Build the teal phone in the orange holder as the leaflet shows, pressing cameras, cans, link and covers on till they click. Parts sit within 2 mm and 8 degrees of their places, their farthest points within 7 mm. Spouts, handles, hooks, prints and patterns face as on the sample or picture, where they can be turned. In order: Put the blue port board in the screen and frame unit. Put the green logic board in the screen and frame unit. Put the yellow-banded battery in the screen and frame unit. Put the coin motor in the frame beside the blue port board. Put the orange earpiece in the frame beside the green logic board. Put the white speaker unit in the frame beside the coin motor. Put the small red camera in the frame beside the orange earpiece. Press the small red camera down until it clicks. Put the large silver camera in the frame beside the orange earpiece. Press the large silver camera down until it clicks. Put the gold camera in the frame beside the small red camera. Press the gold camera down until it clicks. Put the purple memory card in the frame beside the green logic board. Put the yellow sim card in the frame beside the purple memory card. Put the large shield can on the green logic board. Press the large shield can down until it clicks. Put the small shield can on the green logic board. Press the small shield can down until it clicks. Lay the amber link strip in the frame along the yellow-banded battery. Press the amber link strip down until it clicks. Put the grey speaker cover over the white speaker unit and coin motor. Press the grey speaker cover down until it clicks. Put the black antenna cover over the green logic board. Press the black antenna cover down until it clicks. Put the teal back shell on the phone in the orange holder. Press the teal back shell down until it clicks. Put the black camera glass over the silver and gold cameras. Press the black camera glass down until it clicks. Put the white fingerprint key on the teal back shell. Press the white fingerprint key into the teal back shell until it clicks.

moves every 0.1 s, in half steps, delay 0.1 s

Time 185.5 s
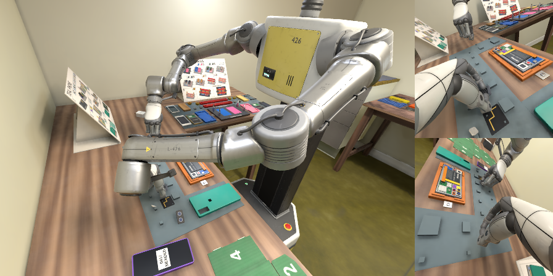C533 R454624431500600499500499400000t519544622i520557623m507548574r489545565e478553538 L474635363529594516537504407004t517464621i519435623m507453580r489456571e544552327

Rt500502500 Lt500501501i500499501m499500502r500500502
Lt499500500i500500501
Lt500499500i500501500m500500501r500500501
Lm500500498r500500498
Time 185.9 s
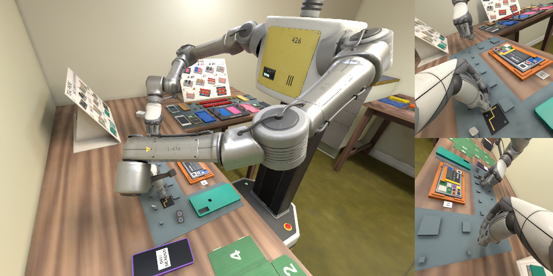C533 R454624431500600499500499400000t519544622i520557623m507548574r489545565e478553538 L474635363529594516537504407003t517463622i519435623m506453579r489457571e544552327

Lt500498500m500500497
L504500501i500501500r500500498
Li500501500
Lt500501500i500499501m500500502r500500503
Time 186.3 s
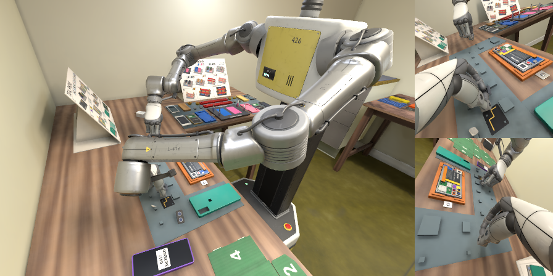C533 R454624431500600499500499400000t519544622i520557623m507548574r489545565e478553538 L474635363529594516537504407001t518462622i519437623m507453577r489456569e544552327

Li499498501
hold
Lm500500502
Lt500501500i499498501
Rt500503499
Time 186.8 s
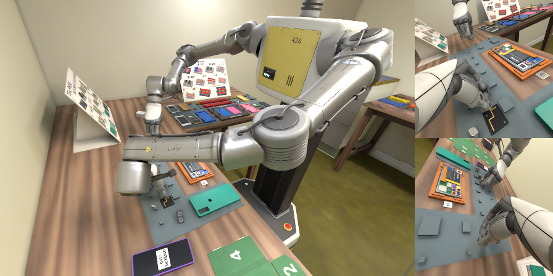C533 R454624431500600499500499400000t519544622i520557623m507548574r489545565e478553538 L474635363529594516537504407001t518462622i519436623m507453579r489456572e544552327

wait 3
Li499498502
hold
hold
Lt500504500i499494501
Rt500502499 Lt499507500i498489501
Lt499507500i498487501
Li498489501
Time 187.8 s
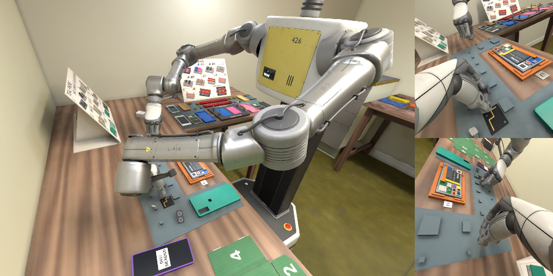C533 R454624431500600499500499400000t519544622i520557624m507548574r489545565e478553538 L474635363529594516537504407007t517466622i518433624m507453580r489456572e544552327

hold
hold
L502496499i499499500
L502490499i501505499
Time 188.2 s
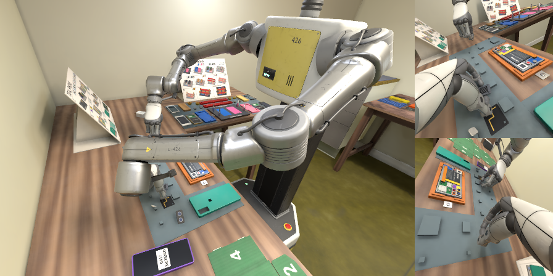C533 R454624431500600499500499400000t519544622i520557623m507548574r489545565e478553538 L474635363529594516537504407017t516470622i517422625m507453580r489456572e544553327

L504478499i501506499
L504464499
L504462499
L504476499
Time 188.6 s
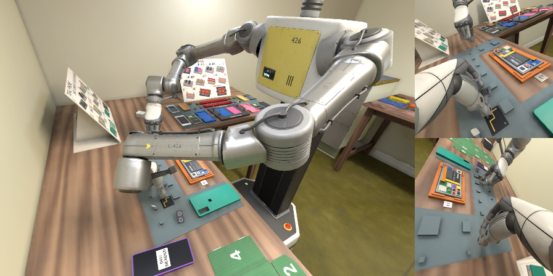C533 R454624431500600499500499400000t519544622i520557623m507548574r489545565e478553538 L474631363529594516537504407014t516470622i518427624m507453580r489456572e545550325

L502492501
hold
hold
R518498491499510498500t500501499i500499499
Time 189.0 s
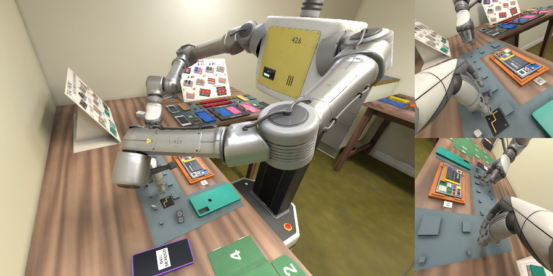C533 R454624431500600499500499400000t519544622i520557623m507548574r489545565e478553538 L474629363529594516537504407014t516470622i518427624m507453580r489456572e545549324

R536500482497524497500t500497500i500503500m499500503r500499503
R558502471496538495500t499493500i499508500m499499505r500499505
R573500463494548493500t499492501i499509501m500500502r500499506
R582500458493556491500m500500502
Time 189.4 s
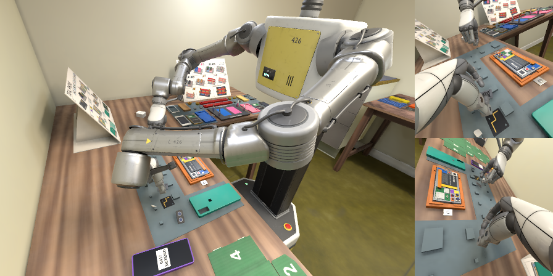C533 R460624428502600498485498401000t518541622i520560623m507547576r489544568e482561538 L474629363529594516537504407014t516470622i518427624m507453580r489456572e545549324

R585502455493560491500t500498500i499503500m500500502
R587502455493562491500i499500500m500500503
R589502454493562491500
R589502454493560491500
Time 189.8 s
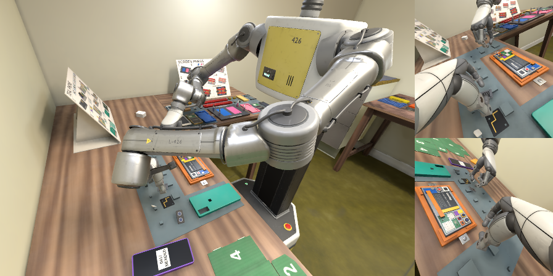C533 R477625419507599491446496416004t517536622i519566624m507547579r489543572e497585532 L474629363529594516537504407014t516470622i518427624m507453580r489456572e545549324

R587502455493558491500
R575504462496550493500
R558506471496540495500
R536512482499528496500t500501501
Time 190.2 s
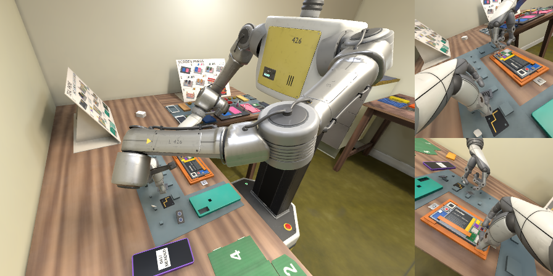C533 R492625411508598483419497442004t517536622i518566624m507547580r489543572e518606516 L474629363529594516537504407014t516470622i518427624m507453580r489456572e545549324

R519516493499518496500
R502500501500500500500t500501500
R502498501
hold
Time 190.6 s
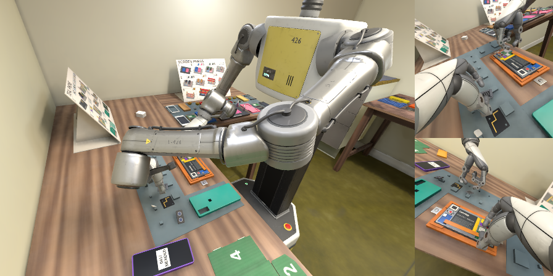C533 R496626408507598481412497453003t517537623i518566624m507547580r489543572e523609512 L473629363529594516537504407014t516470622i518427624m507453580r489456572e545549324

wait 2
R504498501
Re480492502
Re470486504
R500498500e468484505
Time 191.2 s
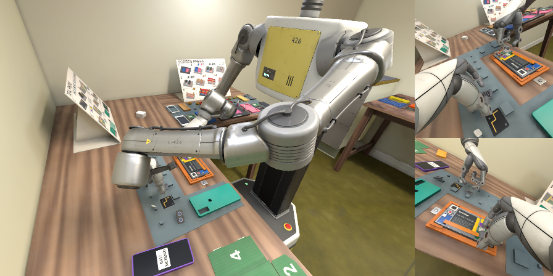C533 R497626408507598481412498453003t517537622i518566624m507547580r489543572e522609513 L474629363529594516537504407014t516470622i518427624m507453580r489456572e545549324

Re482490501
hold
hold
hold
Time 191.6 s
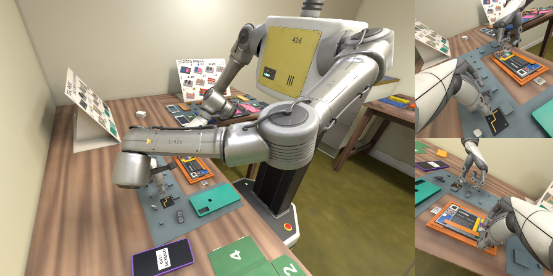C533 R497626408507598481412498453003t517537622i518566624m507547580r489543572e518607513 L474629363529594516537504407014t516470622i518427624m507453580r489456572e545549324

R504504501500502500500
R506510498498504501500
R508516498498504501500
R510520497498506499500
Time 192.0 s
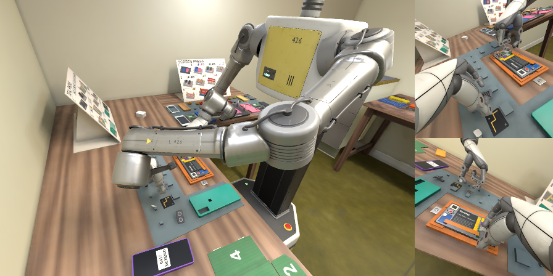C533 R497627408507598481411497454003t517537622i518566624m507547580r489543572e519607513 L474629363529594516537504407014t516470622i518427624m507453580r489456572e545549324

R508518498498506499500
R506514498498504501500
R506508498498502501500
R504504501498502501500
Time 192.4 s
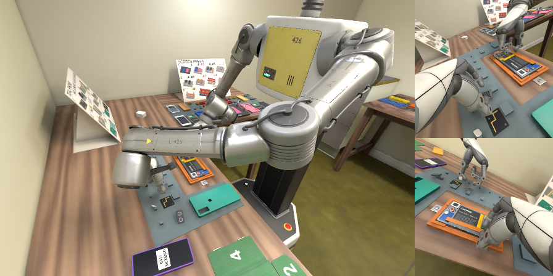C533 R498631407506598479410497458003t517537622i518566624m507547580r489543572e523609514 L474629363529594516537504407014t516470622i518427624m507453580r489456572e545549324

hold
R509500502
hold
hold
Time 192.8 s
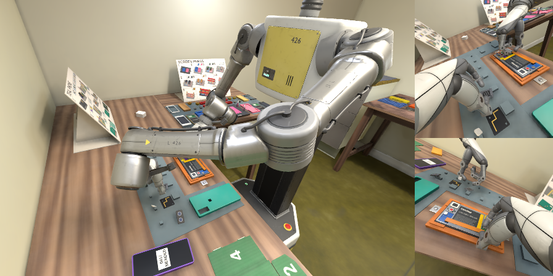C533 R497632407506597478409496458003t517537622i518566624m507547580r489543572e523609514 L473629363529594516537504407014t516470622i518427624m507453580r489456572e545549324

Rt500502500
Rt501505500i501496500
Rt500500501
Rt500499500
Ri500496500
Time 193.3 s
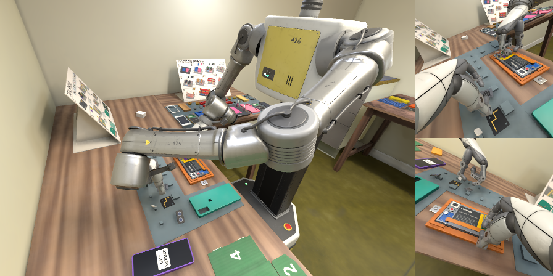C533 R497632407506597478409496458000t518539623i519563624m507547580r489543572e523609514 L473629363529594516537504407014t516470622i518427624m507453580r489456572e545549324

Ri500496500
hold
Rt500502500i500500499
Rt501505499i500498498m500500498r500500498
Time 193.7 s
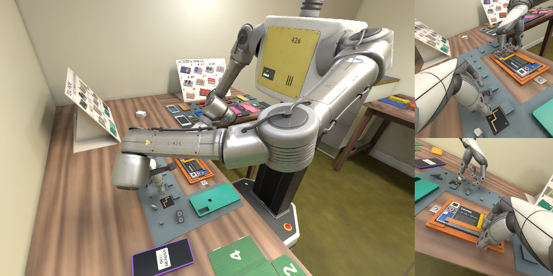C533 R497632407506597478409496458000t518538622i519559624m507547580r489543572e523609514 L473629363529594516537504407014t516470622i518427624m507453580r489456572e545549324

Rt501506498i500497497m500500496r500500497
Rr500500497
R503496503500500500500i501497498m500500497r500500497
Rm500500497r500500497
Rm500500497r500500497 L505496503
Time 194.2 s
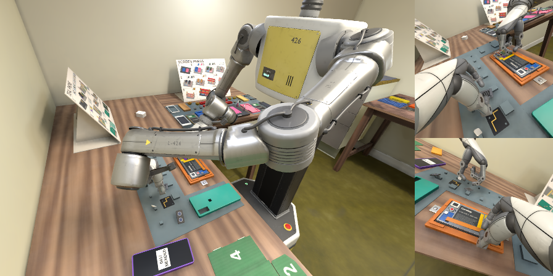C533 R497631407506598479409496458000t518539622i519559623m507547576r489543568e523609514 L474629363529594516537504407014t516470622i518427624m507453580r489456572e545549324

Rm500500497r500500497
Ri500497499m500500497r500501497
R502498501m500500497e485494498 L503496503
Rm500501497r500501498e473490501
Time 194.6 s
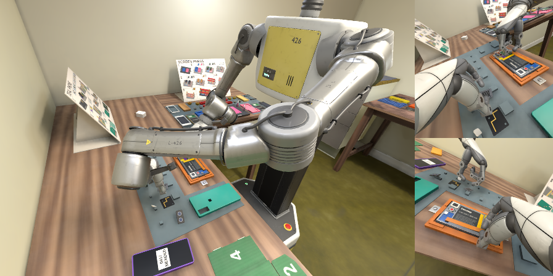C533 R497631407506598479409496458000t518539622i520559623m507547572r489544564e523609514 L474629363529594516537504407014t516470622i518427624m507453580r489456572e545549324

Rr500501498e468486503
Rr500501499
hold
hold
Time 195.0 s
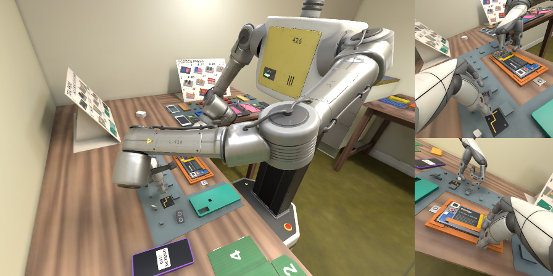C533 R497631408506597478409496458000t518539622i519559623m507548569r489545562e519607514 L474629363529594516537504407014t516470622i518427624m507453580r489456572e545549324

hold
hold
Ri501496498e473488501
R502498499e429464505
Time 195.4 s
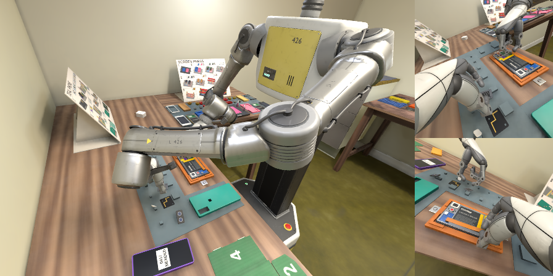C533 R497631407506597478409496458000t518539622i519559623m507548569r489545562e519607514 L474629363529594516537504407014t516470622i518427624m507453580r489456572e545549324

Re397442504
Re391432497
Ri501495498e395426490
Re400422482
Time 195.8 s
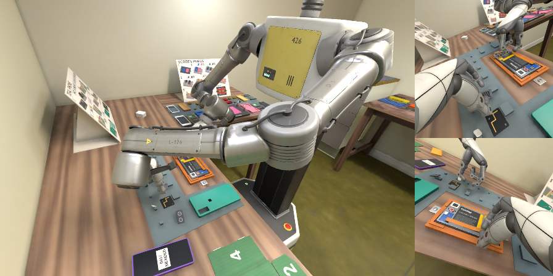C533 R497631407506597478409496458000t518539622i520559623m507548569r489545562e502597515 L474629363529594516537504407014t516470622i518427624m507453580r489456572e545549324

Re406420475
Re412418467
Re420416460
Re427414454
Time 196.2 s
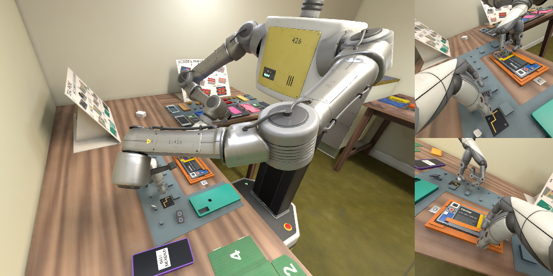C533 R497631407505597478409496458000t518539622i520559623m507548569r489545562e483581510 L474629363529594516537504407014t516470622i518427624m507453580r489456572e545549324

Re436418449
Re457442464
hold
R502500501
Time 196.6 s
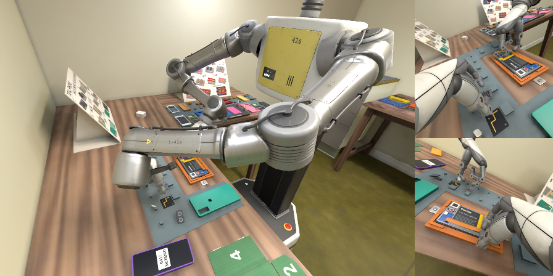C533 R497631407506597478409496458000t518539622i520559623m507548569r489545562e471567502 L474629363529594516537504407014t516470622i518427624m507453580r489456572e545549324

R502500501
hold
hold
R504500501
R507500502
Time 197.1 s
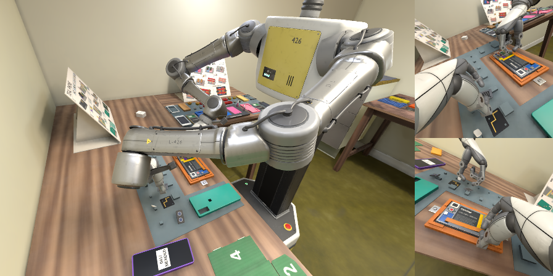C533 R497631408506597478409496458000t518539622i520559623m507548569r489545562e470566501 L474629363529594516537504407014t516470622i518427624m507453580r489456572e545549324

R507502502
R505502503
hold
R502502501
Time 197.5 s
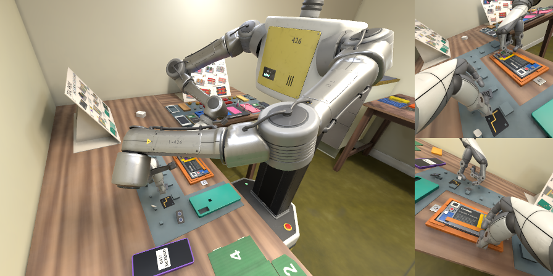C533 R498631408506597478409496458000t518539622i520559623m507548569r489545562e471567502 L474629363529594516537504407014t516470622i518427624m507453580r489456572e545549324

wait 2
R502500499
hold
R500500500
hold
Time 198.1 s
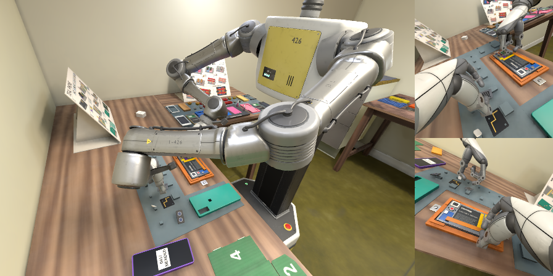C533 R498632408506597478409496458000t518539622i520559623m507548569r489545562e471567502 L474629363529594516537504407014t516470622i518427624m507453580r489456572e545549324

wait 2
Rt500502500i500497499
Rt500501500i500500501
Rt500499500i500501500
R502500499
Rt500498500i500502500
R502498499i500502500
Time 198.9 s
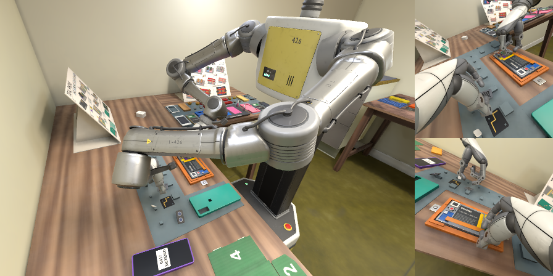C533 R498632408506597479409496458000t518538622i520560623m507548569r489545562e471567502 L474629363529594516537504407014t516470622i518427624m507453580r489456572e545549324

Rt500497500i500504500
hold
Rt500499500i499504500m500499504r500499503
Rm500499507r500499506
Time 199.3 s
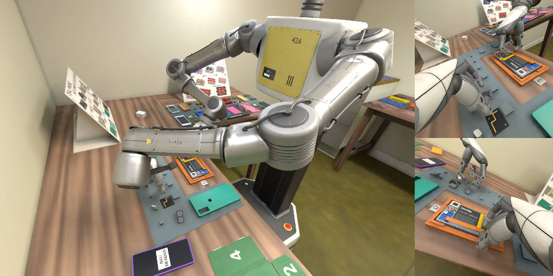C533 R498632408506597478409496458004t517536622i520563623m507548569r489545562e471567502 L474629363529594516537504407014t516470622i518427624m507453580r489456572e545549324

Rm500499508r500498507
Rm500500506r500499505
R502496499i499500500m500500504r500499503
R502490499r500500502
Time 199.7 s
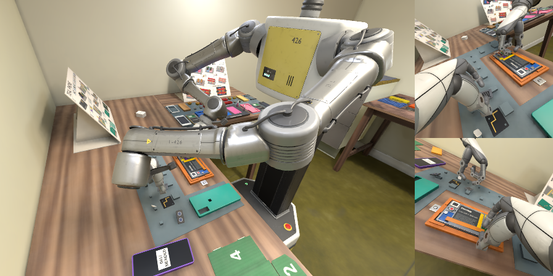C533 R498632408506597478409496458004t517536622i519566624m507547578r489543569e471567502 L474629363529594516537504407014t516470622i518427624m507453580r489456572e545549324

R502484501
R502480501e493486496
R502484499
R502492499
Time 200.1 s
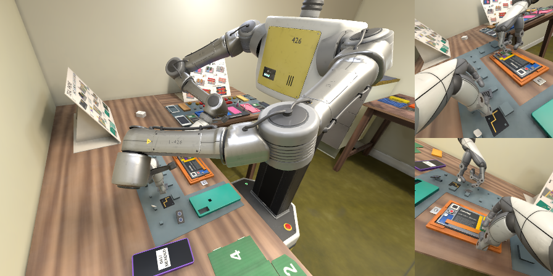C533 R498629408506597478409496458004t517536622i518566624m507547579r489543571e470566501 L474629363529594516537504407014t516470622i518427624m507453580r489456572e545549324

hold
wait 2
R499486502503484503500 L501486502500504500500
R491474505504468505500 L499476502502510499500t500497500i500503499m500500499r500500499
R473474514506462507500 L491486505502512499500t500499500i500501500m500500501r500500499
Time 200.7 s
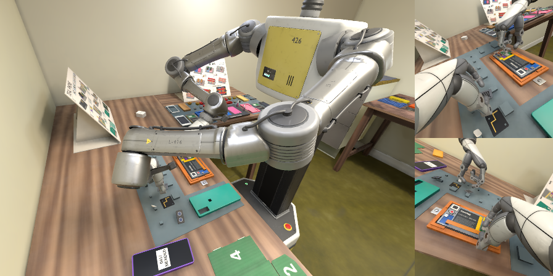C533 R498628408506598479411496455004t517536622i518566624m507547579r489543571e469563502 L474628363530594516536504407014t516470622i518427624m507453580r489456572e545549324

R455484525505460505500e475414551 L488504508502512499500m500500501r500501500
R441490533505460505500e481410559 L491514507502510499500t500501500m500500501r500500501
R436494537505460505500e490414559 L499514502502508499500
R436498537506460507500e496424553
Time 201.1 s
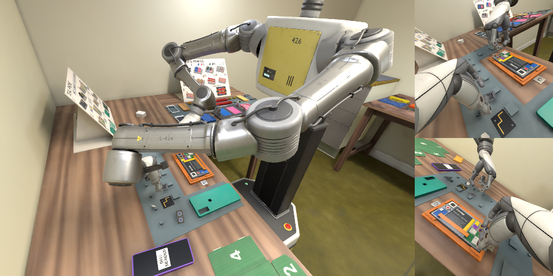C533 R489624412507599485428495431004t517536622i518566624m507547579r489543571e464547511 L471628364531594515528506404012t516469622i518428624m507453580r489457571e540550331

R435498535504460507500e498426544 L504500501
R435496535504460505500e501434533
R435498535505460505500
R435498535505462505500
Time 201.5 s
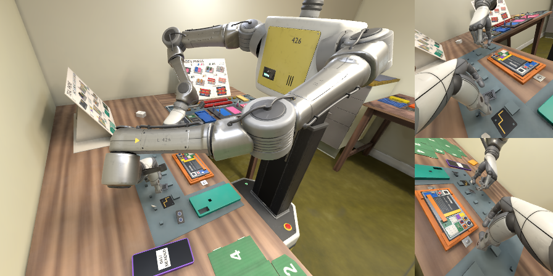C533 R477624419505599490447494415004t517536622i518566624m507547579r489543571e464532521 L471629364532594515527506404013t516470622i518428624m507453580r489457572e539550333

R437498534506462507500
R438496532506462507500
R444496530506460507500
R456498523505462505500
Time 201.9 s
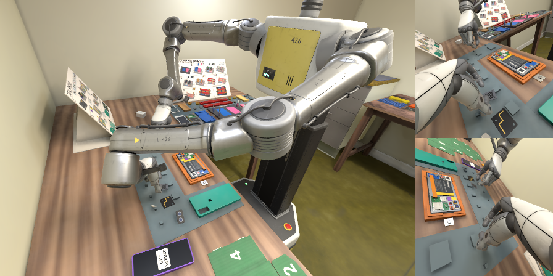C533 R463624426503600495474496404004t517536622i518566624m507547579r489543571e464522523 L471629364532594515527506404013t516470622i518428624m507453580r489457572e539550333

R471498516505466505500
R486498508505480503500
hold
hold
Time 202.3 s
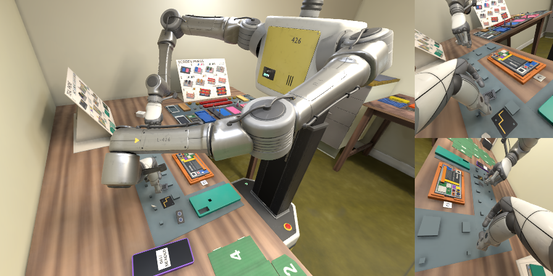C533 R454624431500600499499499400004t517536622i518566624m507547579r489543571e463515520 L471629364532594515527506404013t516470622i518428624m507453580r489457572e539550333

R504498499500500500500
hold
L504500501
L507510502
L511520503
